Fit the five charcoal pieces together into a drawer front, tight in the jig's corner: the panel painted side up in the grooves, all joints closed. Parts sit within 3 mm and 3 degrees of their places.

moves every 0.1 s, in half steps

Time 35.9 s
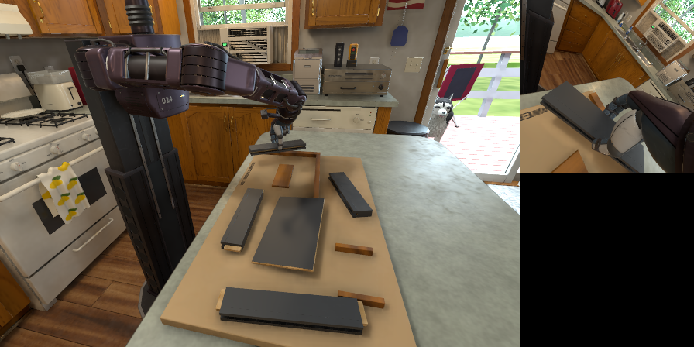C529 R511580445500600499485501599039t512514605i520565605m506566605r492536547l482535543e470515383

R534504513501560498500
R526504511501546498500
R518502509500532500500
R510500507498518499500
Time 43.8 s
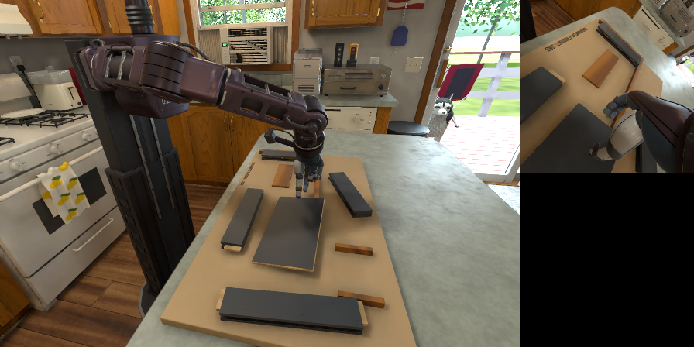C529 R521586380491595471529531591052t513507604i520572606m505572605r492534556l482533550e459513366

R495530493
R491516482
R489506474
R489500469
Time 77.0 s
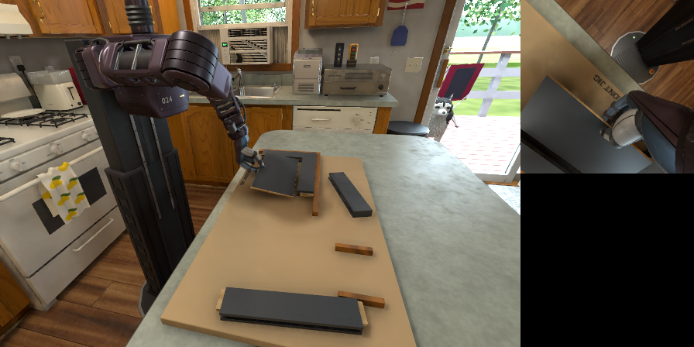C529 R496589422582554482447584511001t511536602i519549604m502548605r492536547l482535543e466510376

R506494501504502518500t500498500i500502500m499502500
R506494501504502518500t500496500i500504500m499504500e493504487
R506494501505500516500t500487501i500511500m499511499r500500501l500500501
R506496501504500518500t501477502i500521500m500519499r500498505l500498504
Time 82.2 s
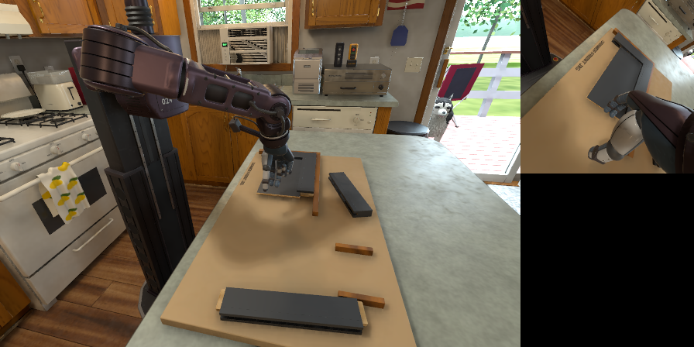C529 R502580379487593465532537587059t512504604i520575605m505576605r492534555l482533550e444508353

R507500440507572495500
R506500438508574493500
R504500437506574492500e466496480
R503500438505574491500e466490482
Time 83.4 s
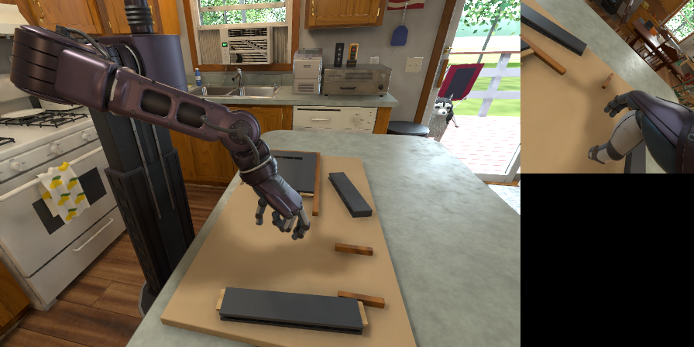C529 R504581341483598506592518465059t512504604i520575605m505576605r492534555l482533550e428508344

R501500442494574490500
R500500444493572492500
R503500443493574492500
R503500443492574494500
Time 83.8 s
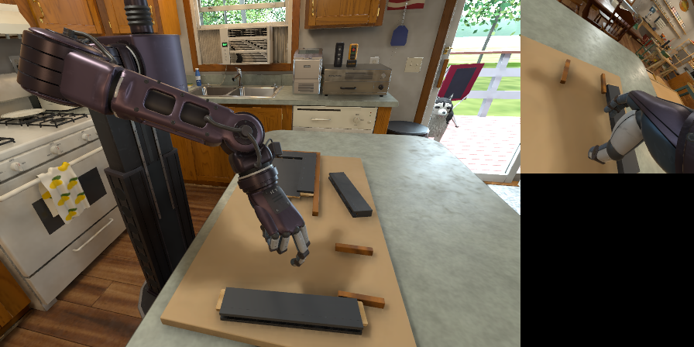C529 R505581331492599509569512429059t512504604i520575605m505576605r492534555l482533550e429509344

R503500443491574495500e535506516
R502500445490572497500e543508521
R502500445488572496500e548510525
R502500449490568497500
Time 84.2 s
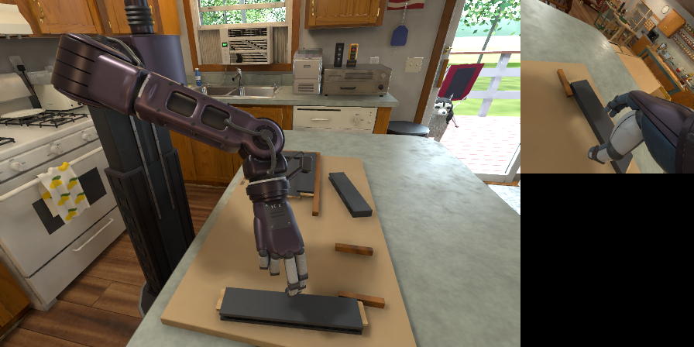C529 R506581318498600505527506404059t512504604i520575605m505576605r492534555l482533550e437510348

R502500462492550498500
R502500479496532500500
R499500488496520500500
R499498488497518501500
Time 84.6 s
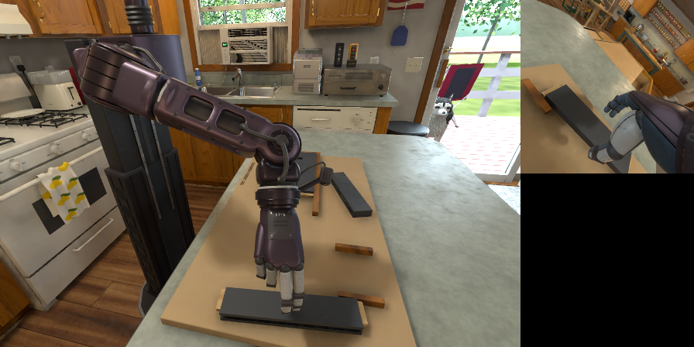C529 R506582312500600501498501400059t512504604i520575605m505576605r492534555l482533550e444514352

R499498488497518501500
R501498489497518501500
hold
hold
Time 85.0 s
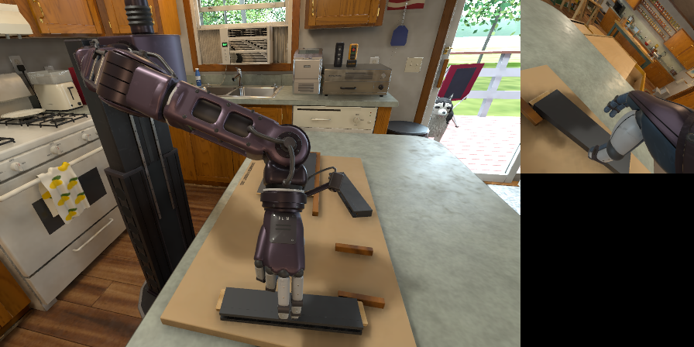C529 R506582309500600501489500401059t512504604i520575605m505576605r492534555l482533550e447516354

hold
hold
hold
R501522503
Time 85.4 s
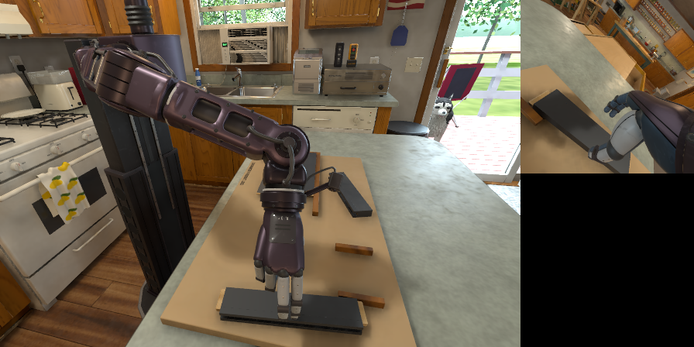C529 R506582309500600500489500401059t512504604i520575605m505576605r492534555l482533550e447516354

R500542504498502499500
R500552504
R499544502
R499528502
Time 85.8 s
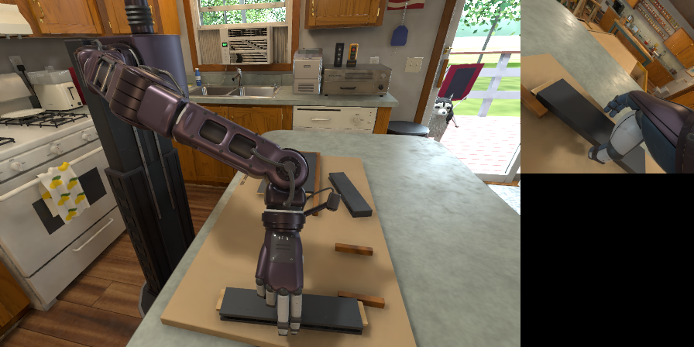C529 R506591310500600500488500401059t512504604i520575605m505576605r492534555l482533550e449522356

R498510504
R498500504
Rt501508500i500493500m500494500
Rt501514500i500487500m500488500
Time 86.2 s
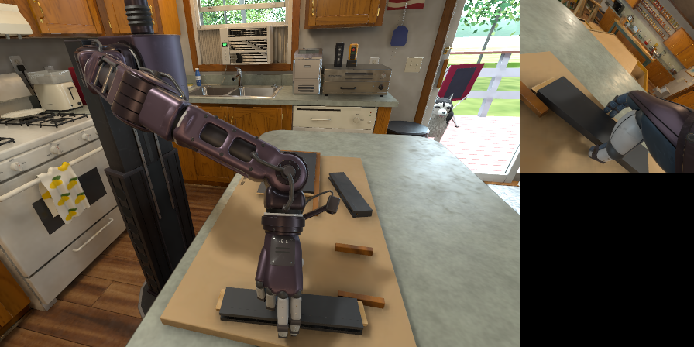C529 R506592310500600500488500401057t512505604i520574605m505575605r492534555l482533550e449523357

Ri500487500m500488500
Rt500510500i500489500m500488500
Rt500508499i499497500m500498499
Rt502524494i498491498m500493497r500500498l500500498
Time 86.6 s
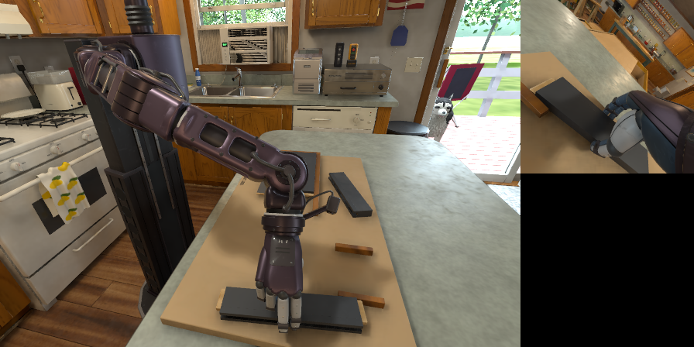C529 R506592310500600500488500401041t513512605i520566606m505566606r492534555l482533550e449523357

Rt503538487i498485496m499487494
Ri498482496m499484495r500500497l501500498
Rt504537486i498478495m499480494l501501498
Rr500500498
Ri499478495r500500498l500500498
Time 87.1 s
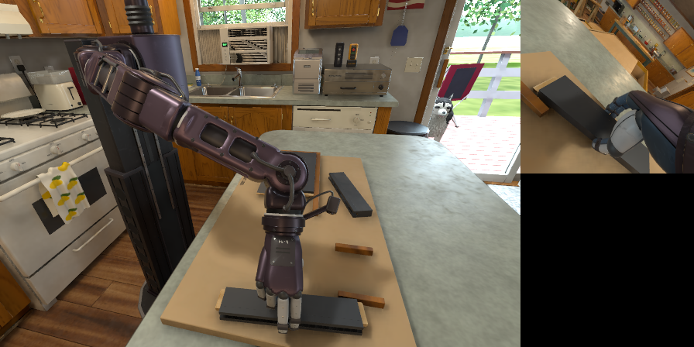C529 R506592310500600500488500401038t513515604i519565605m505566605r492534552l483534547e449523357

Ri499479495r500500498l500500498
hold
Ri499480496m500482495r500500498l500500498
R498484504t503536487i499481496m500483495r500501498
R498458504
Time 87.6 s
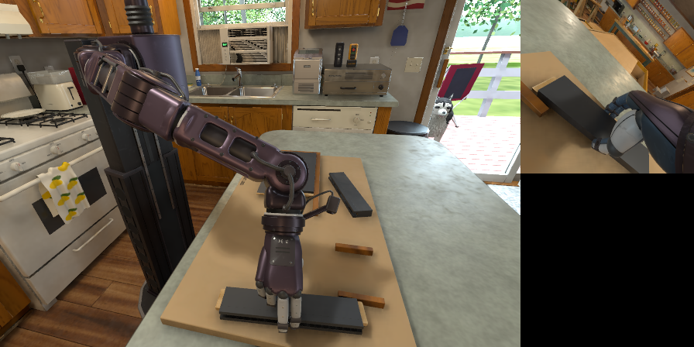C529 R506592310500600500488500401038t513515604i520565605m505566605r492534549l482533544e449523357

R499434511500496500500e484448483
R496424525500492500500t503534488i498482496m499483495r500501499l500501499
R491436552500482500500m499484495
R485464585500470500500t503533489
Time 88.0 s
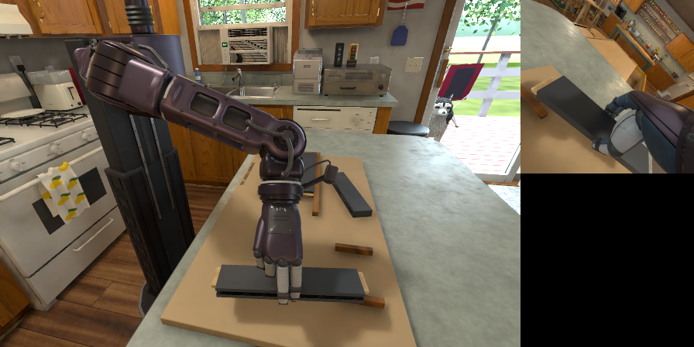C529 R506579314500600499494499400038t512515604i520565605m505566605r492535548l482534543e444511352

R482490608500460500500r499501499l500501499e452456475
R480502619502456501500e460466481
R480504619502456501500e473476488
R481504621502456501500e481484492
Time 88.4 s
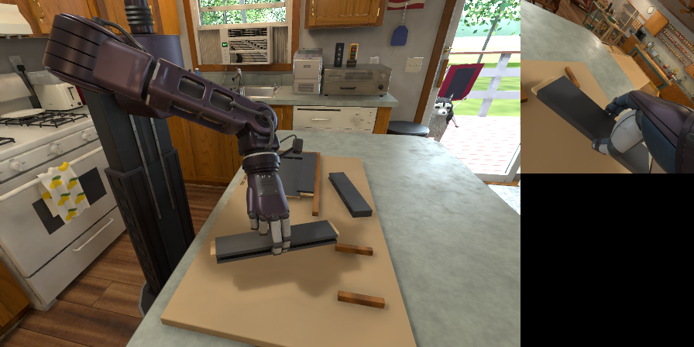C529 R502578335500600499522499402038t512515604i520565605m505566605r491536547l482535542e436504348

R480504619502456501500e488488496
R479504620502456501500e499488502
R479504620502456501500
R481504621502456501500
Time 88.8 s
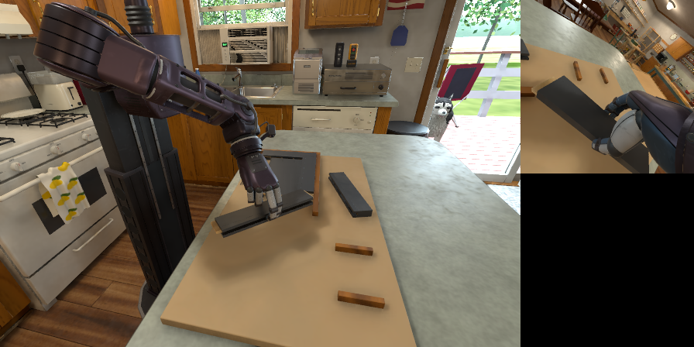C529 R498579358500600499549499413038t512515604i520565605m505566605r491536547l482535542e436502348

R482504619500456500500
R480504619500456500500
R481504617502458501500e533500520
R481504617502458501500e541498526
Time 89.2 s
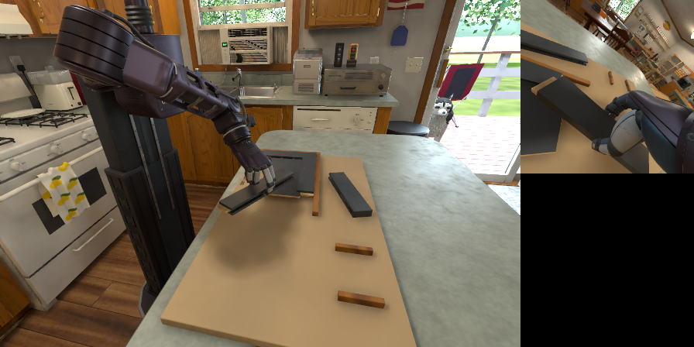C529 R495580381500600499572499431038t512515604i520565605m505566605r491536547l482535542e441502351

R481504617502456501500e546502533
R480504619500456500500e549506535
R480504616500458500500e553504541
R481504612502460501500e560488559
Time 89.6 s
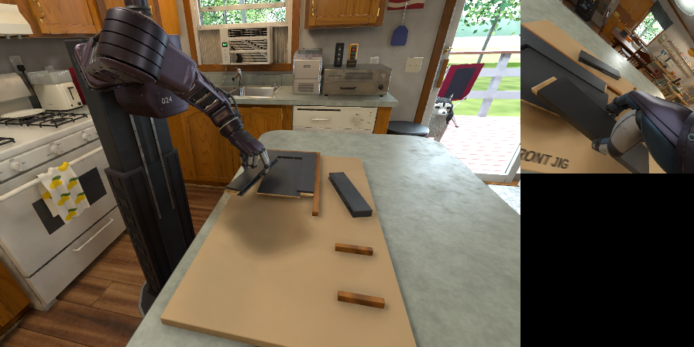C529 R491581403500600499589499455038t512515604i520565605m505566605r491536547l482535542e451503359

R484502598502464501500e552486557
R488500575500472500500e538488543
R491500552500480500500
R492502537500486500500
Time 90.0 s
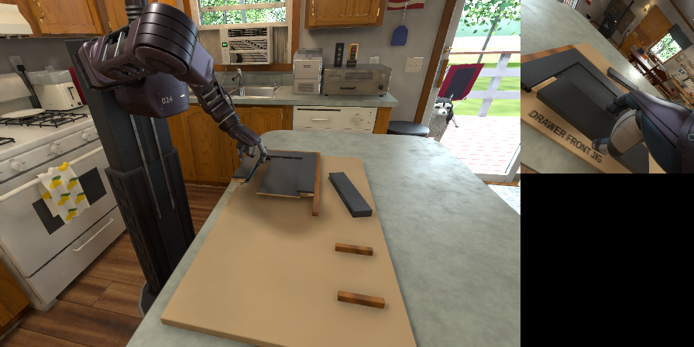C529 R489581418500600500596500473038t512515604i520565605m505566605r491536547l482535542e459501368

R493502526502490501500
R497500514
hold
hold
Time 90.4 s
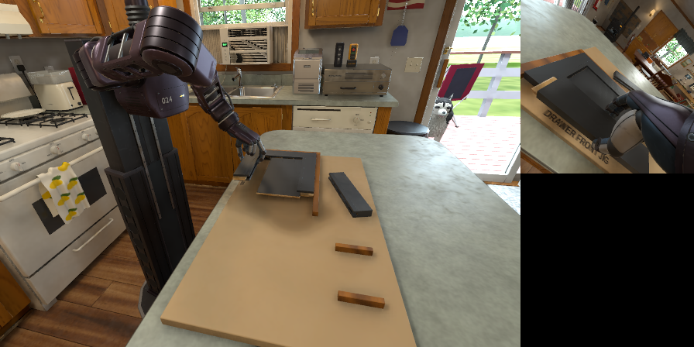C529 R488582422500600500598500479038t512515604i520565605m505566605r491536547l482535542e461502370

R499498502
R499500502
R499514502500502500500
R501530503500504500500
R501536503t504533489m500485496
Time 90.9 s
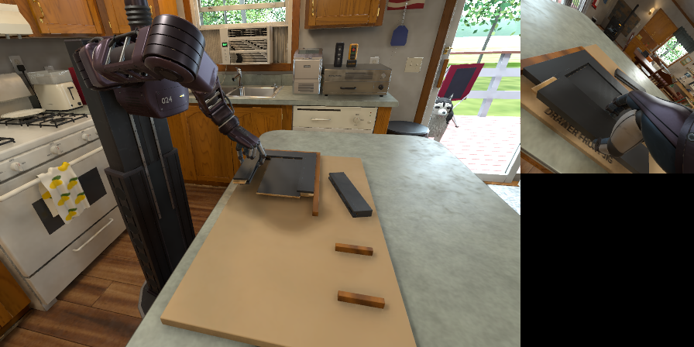C529 R488585422500600501597500478038t512515604i520565605m505566605r491536547l482535542e461505370

R502534501e508524506
R499532502
R499530502498500499500t503526493i499487497m499488497
R498518504t501509499i499495500m500496500
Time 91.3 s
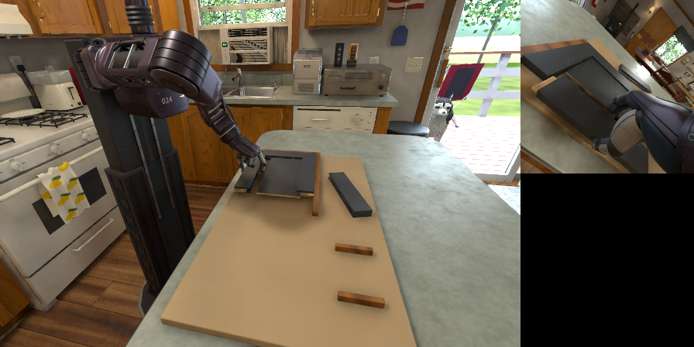C529 R488592422500600500597500477038t513514604i520565605m505566605r491536547l482535542e463510371

Rt500499500i500501500m500501500
Rt500497500i500503500m500503500
Rt500495500i500505500m500505500
R499500502t500490500i500509500m500509500r500500503l500499503
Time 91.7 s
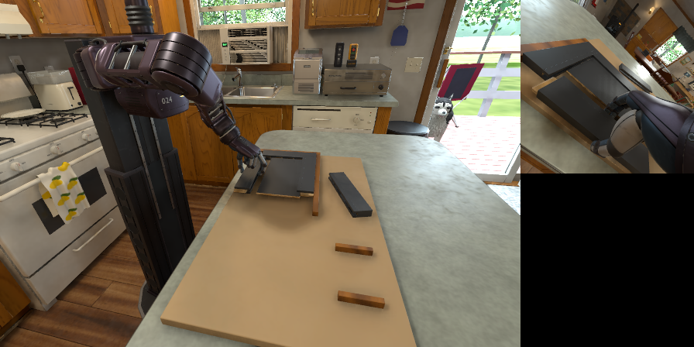C529 R488592422500600500597500477047t513510605i520570606m506570605r491536547l482535542e463511371

Rt500493500r500499503
Rt500497500i500501500m500502500r500498506l501498505
Rm500497500r500499504l500499502
Rr500500503l501498503
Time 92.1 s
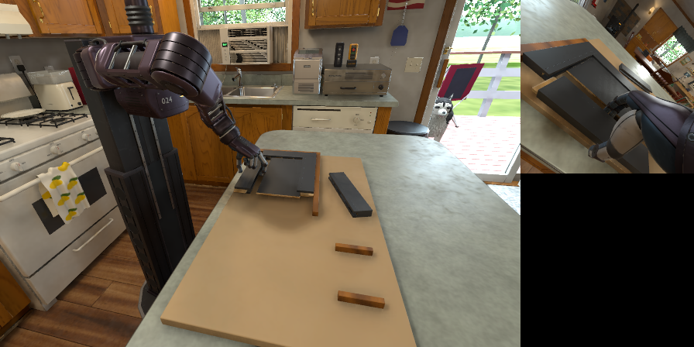C529 R488592422500600500597500477055t513505605i520573606m506573605r491534553l482533547e463511371

Rt500501500r500500502l501499502
hold
Rr500500502l500500501
Rl500500501
Rr500500501
Rl500501501
R501500503
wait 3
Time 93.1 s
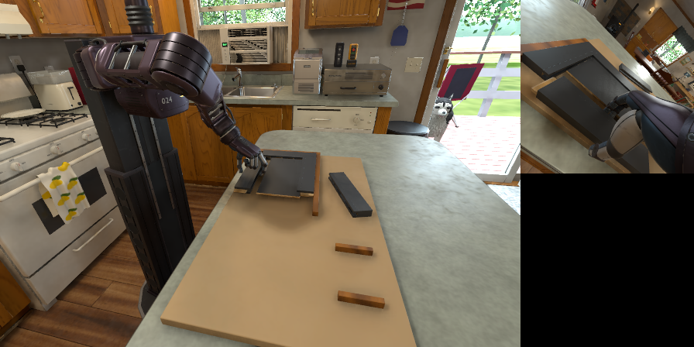C529 R488592422500600500597500477053t513506605i520572606m506572605r491534555l482533550e463511371

R496496503498500487500e505502507
R493492505493500474500e529476544
R492488507493498467500e555430610
R498488504493498474500e553416632
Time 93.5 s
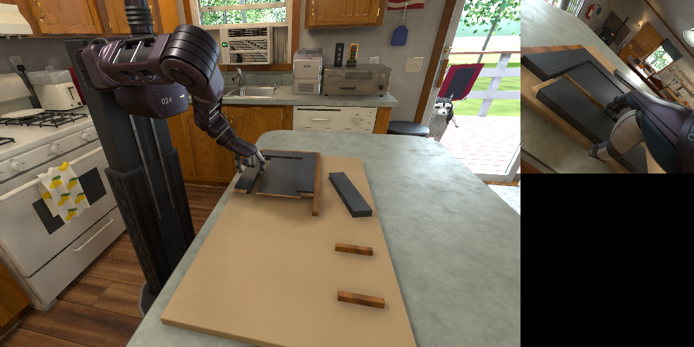C529 R487591422514599497596486478053t513506605i520572606m506572605r491534555l482533550e468506380

R509492500495500484500e529446586
R518496496e505484521
R527498492e495500488
R530500491e492504477
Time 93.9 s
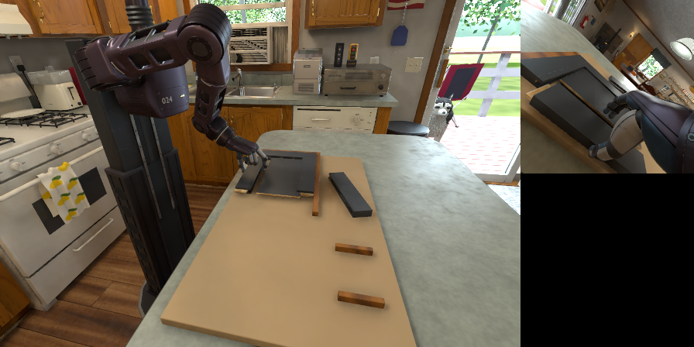C529 R491590422521598495595479478054t513505605i520572606m506572605r491534555l482533550e471499390

R525500495t500502500e492508477
R520500497e492506476
R516500499e493508478
R514498499t500502500e493508483
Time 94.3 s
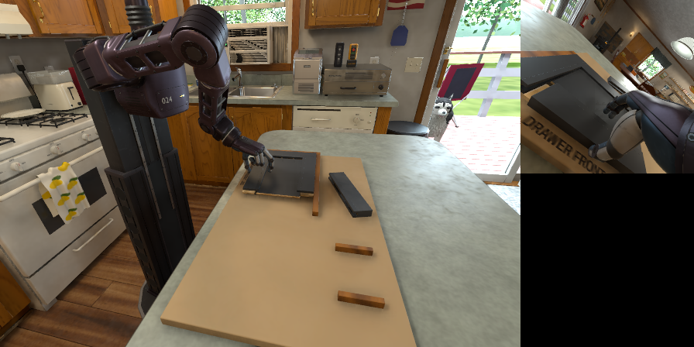C529 R495590420521598495595479478054t513506605i520572606m506572605r491534555l482533550e470501385

R509500500
Rt500503500
hold
hold
R489496503498498495500e508492520
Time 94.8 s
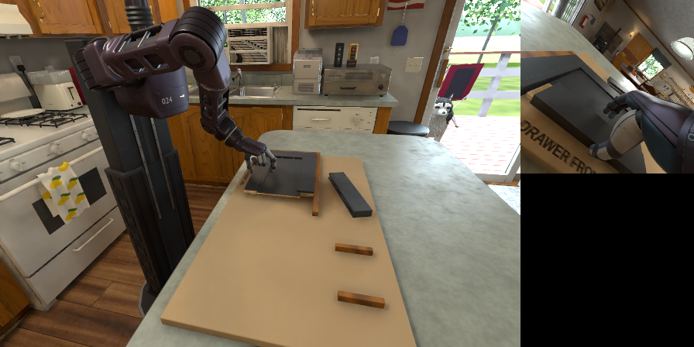C529 R496590420521598495595479478053t513507605i520572606m506572605r491534555l482533550e469501384

R481490506497498489500e514484534
R486468506t500501500e501480516
R502452501t500495500i500503500m500504500e481474467
R536452483501496503500e460476429
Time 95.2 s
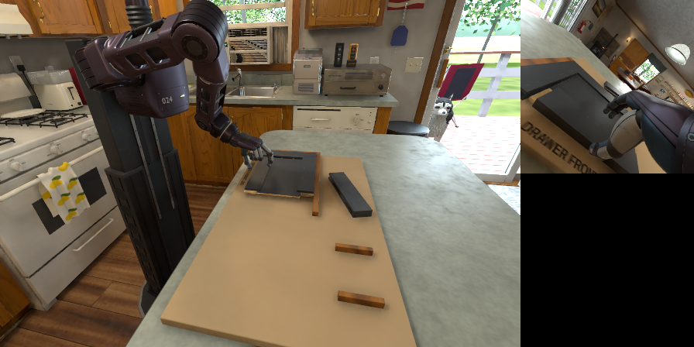C529 R495585421526596494594474479052t513508605i520573606m506572605r491534555l482533550e469497385

R568468466503490508500e449490412
R592484454502486513500e449506417
R601494449502486513500e455522427
R606500450502486513500e469534447
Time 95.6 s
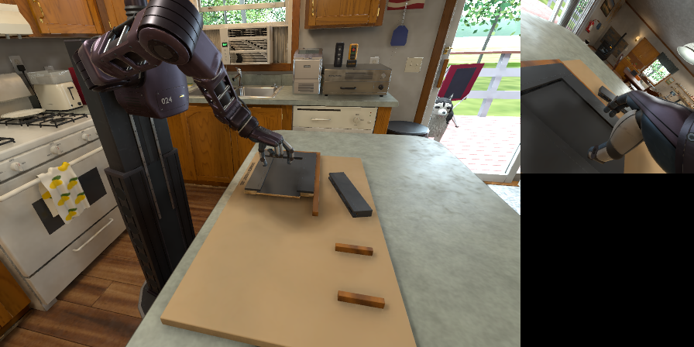C529 R510581413519598497597481486059t513503605i520575606m506576605r491534555l482533550e460498370

R605502451501484512500e485538469
R605500451501484512500e498534487
R603500450501486512500e511530506
R605502451501486512500e519532519
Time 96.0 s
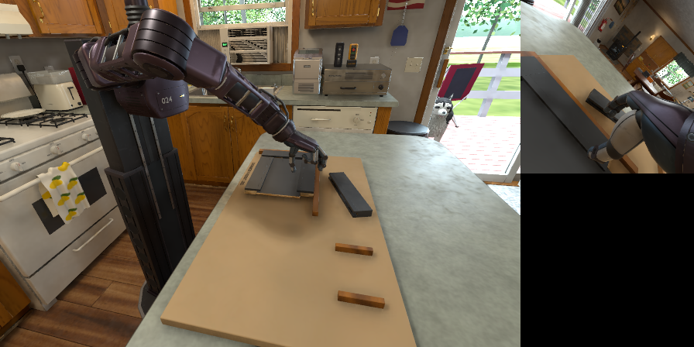C529 R530581402510600499599490496060t513503605i520575606m506576605r491534555l482533550e459504367

R604500453501486512500e532544533
R597498458500486509500e532554537
R582498464501488507500e533562540
R560500475500492504500
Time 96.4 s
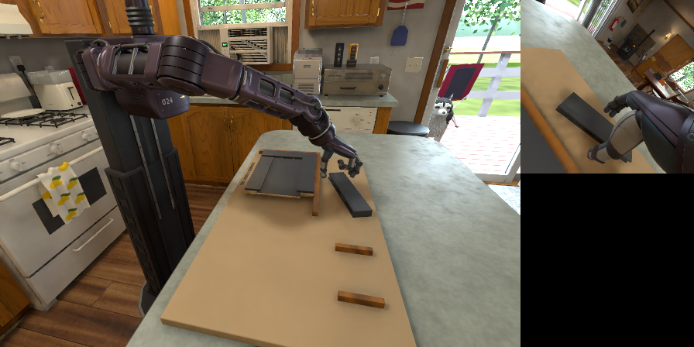C529 R547581394503600500600497504060t513503605i520575606m506576605r491534555l482533550e465513374

R538500484501494503500
R518502496
hold
R499500502
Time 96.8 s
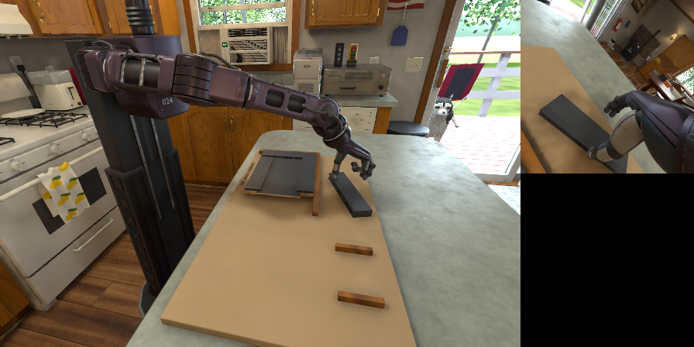C529 R554581391501600501600499508060t513503605i520575606m506576605r491534555l482533550e467519378

hold
hold
hold
R498522504497500501500
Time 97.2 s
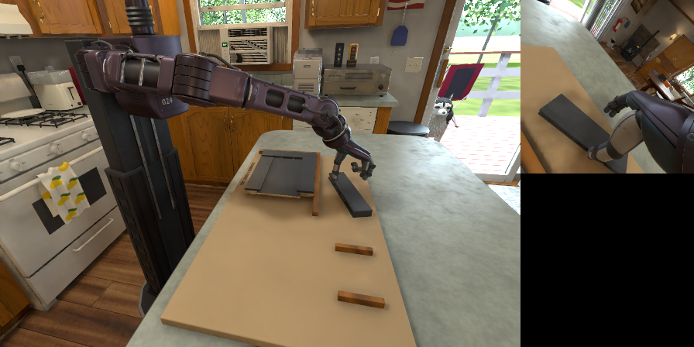C529 R554582391501600500600499508060t513503605i520575606m506576605r491534555l482533550e467519378

R498542504
R500554504
R500546504
R498528504
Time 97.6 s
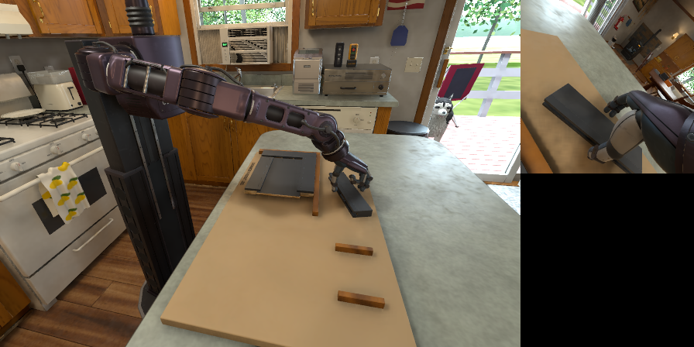C529 R554591391500600500600500508060t513503605i520575606m506576605r491534555l482533550e468525380

R496510503500502500500
R499500502
Rt500506500i500495500m500494500
Rt500512500i500489500m500488500
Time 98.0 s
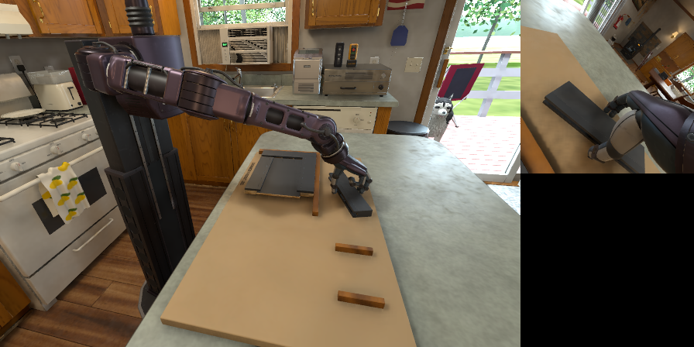C529 R554592391500600500600500507055t513506605i520573606m506573606r491534555l482533550e468526381

Rt500512500m500488500
Rt500511500i500489500m500488500
Rt500505499i500499499m500498499
Rt501520496i499492499m499491497r500500498l501500498
Rt503534489i498486497m499486494
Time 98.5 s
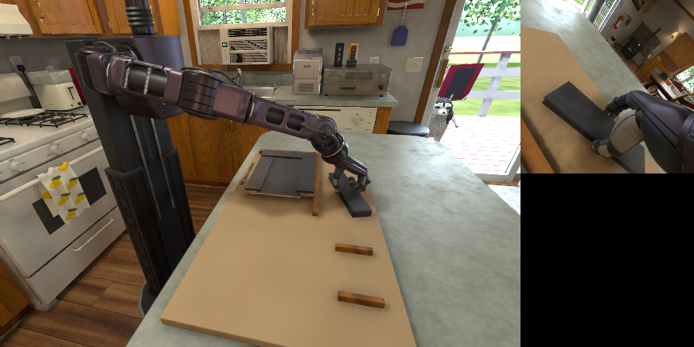C529 R554592391500600500600500507040t513513604i520566605m505566605r491534554l482533549e468526381

Rt503536488i498483497m499483494r500500497
R498498504t504538486i498479495m499479493l501500498
Rr500500498
Rr500500498l500500498
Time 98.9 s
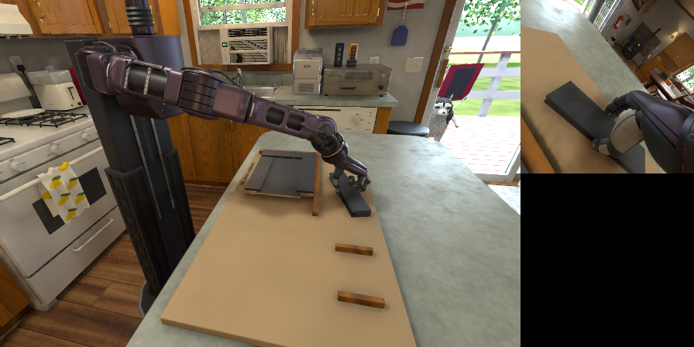C529 R554592391500600500600500507039t513514604i519566605m504565605r491534552l483533547e468526381

Rr500500498l500500498
hold
Rt503537486i499480495r500500498l500500498
Rt503536487m501480493r500501498
hold
Rt502535488i499481496m500481494r500501498l500501499
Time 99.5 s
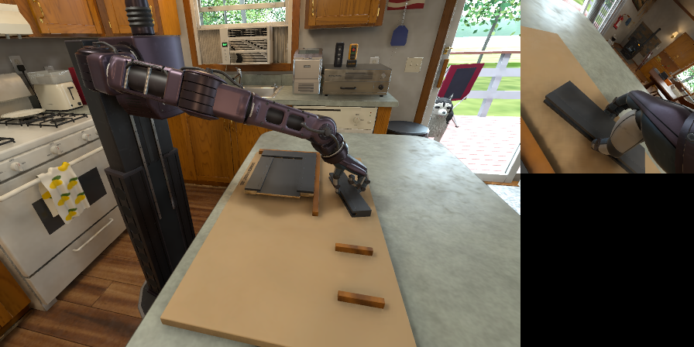C529 R554592391500600500600500507039t513514605i520565605m506565605r492535549l482533544e468526381

Ri499482496
Rt502534488m499482494r500501499
Rt502533489r500501499l500501499
Ri498483496
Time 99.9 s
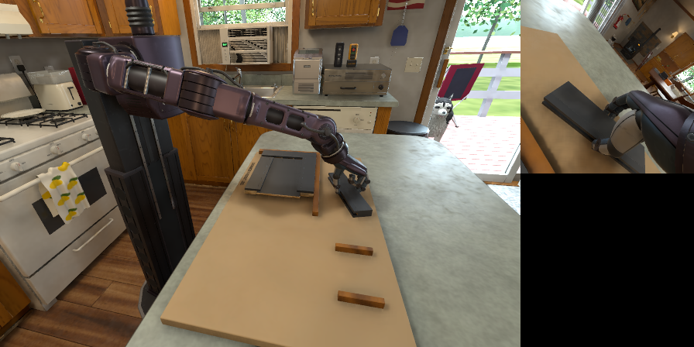C529 R554592391500600500600500507039t512514605i521565605m506565605r492535548l482534543e468526381

hold
R496482503
R496456503
R491432500500506500500e493440478
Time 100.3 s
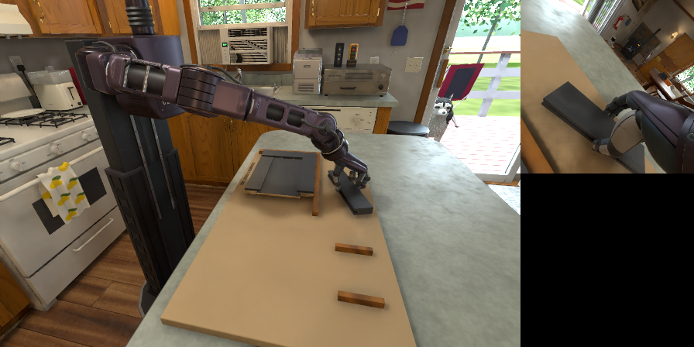C529 R554590391500600500600500507039t512514604i520565605m506565605r492536547l482535543e468523379

R480424496500518500500
R461440493499538502500t504532490e478428464
R442474490499556502500e472460458
R433494485500568500500e474476464
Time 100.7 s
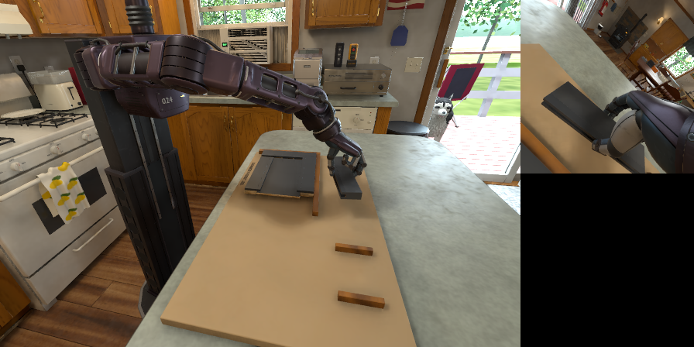C529 R547578390499600499599501484039t512514605i520565605m506565605r492536547l482535543e464511373

R431500484501574498500e480482474
R428504482500576500500e488484485
R429504485500576500500e493488492
R427508484499574502500e496486498
